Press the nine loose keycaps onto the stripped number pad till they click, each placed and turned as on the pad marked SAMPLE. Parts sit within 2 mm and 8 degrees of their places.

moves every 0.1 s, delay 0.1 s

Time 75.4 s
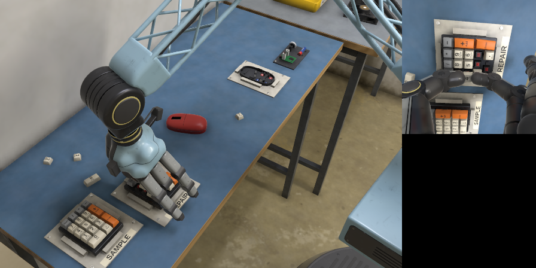C546 R473683392511598514584498445008t500481658i530601673m500513661r470605672e552563442

R501506500
R500505500
hold
hold
hold
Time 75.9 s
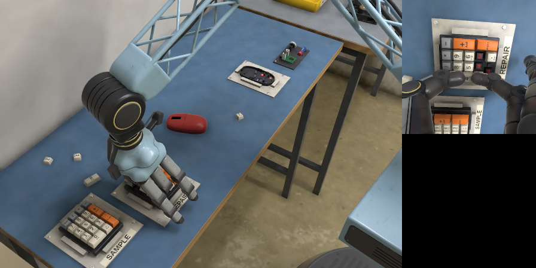C546 R473685393511598514583499445008t500481658i530601673m500513661r470605672e551564442

Rt500502499m500497498r500503498
Rt500499500m500499500r500501500
Rm500501500
hold
Rt500498500m500502500
Ri500502499m500503500
Rt500497500m500504500
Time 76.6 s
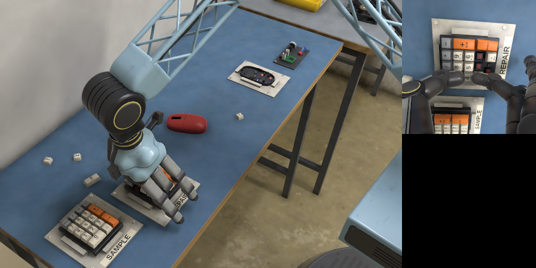C546 R473685393511599514583499445010t500481658i530601673m500514660r470606672e551564442

Rt500498500
Rr500499500
Rm500502500
Rr500499501
Rr500499501
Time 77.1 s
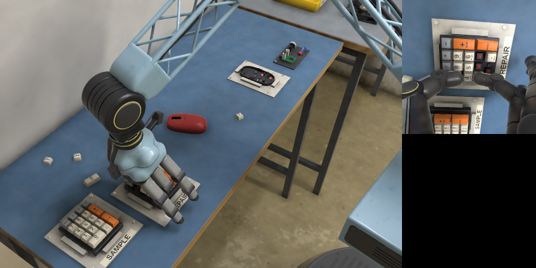C546 R473685393511599514583499445016t500478658i530603672m500518660r470605672e551564442

hold
Rr500501499
hold
hold
R501497500r500505497
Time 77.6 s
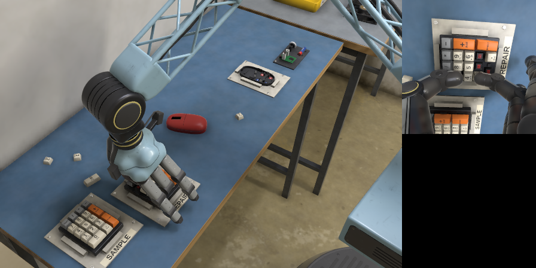C546 R473685393511599514583499445017t500478658i530603672m500519660r470602674e551564442

R501493500
R502493499501500498500i500507496m500501500r500509494
R504496498501500496500t500501500i500514491r500508494
R507499495502500493500i500516489r500513490
R510499494503500491500i500514490r500510492
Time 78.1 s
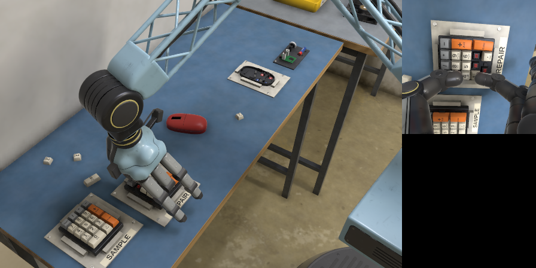C546 R475683392514598514583496445018t500478658i530612667m500519660r470608670e551564441

R509501494502499492500i500509492r500510492
R506504496501499494500i500506495r500514488
R503507500501500497500
R500509501
R498509502
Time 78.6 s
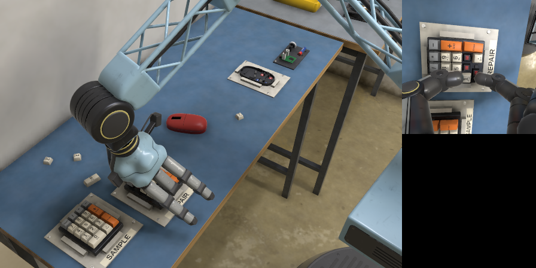C546 R478684390524596517583490445017t500479657i530624657m500519660r470618662e546567439

R498510502r500505496
Rt500497503r500505496
Rt500496505
R501506500t500494506
Rt500494507
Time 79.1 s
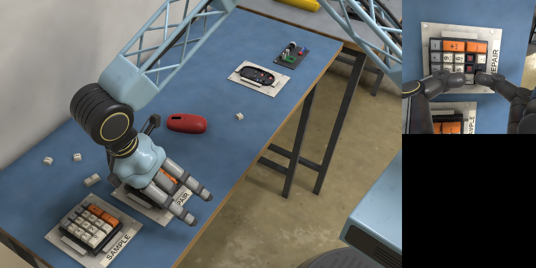C546 R477686391523596518583490445014t500482654i530624657m500519660r470624658e546567438

Rt500493507
R501503500t500490508m500501500
R500497501t500489508e500503503
R499493502t500488508
R498494503499501499500
R493493504496504503500t500493503
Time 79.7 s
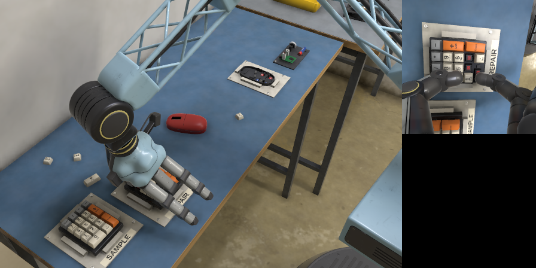C546 R477684391523596518583490445021t500476660i530624657m500520660r470625657e546567439

R485492507492509507500t500497501
R476490512488515513500t500502498
R467491516484520518500t500506496
R460493519484523521500t500506496
R455495521486525520500t500505497e521504527
